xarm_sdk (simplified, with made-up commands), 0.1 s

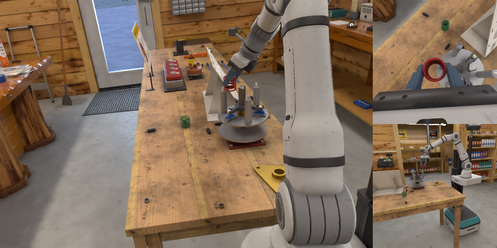R 27 -605 291, 39 -42 -82, -74 -67 0, 45. Base. Camera 314 368 638, -11 -89 -45, -98 16 -9
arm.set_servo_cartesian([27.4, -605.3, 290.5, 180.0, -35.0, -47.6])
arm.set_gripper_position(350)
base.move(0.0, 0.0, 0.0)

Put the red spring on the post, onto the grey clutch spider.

arm.set_servo_cartesian([-3.6, -639.5, 302.3, 180.0, -35.0, -49.6])
arm.set_gripper_position(273)
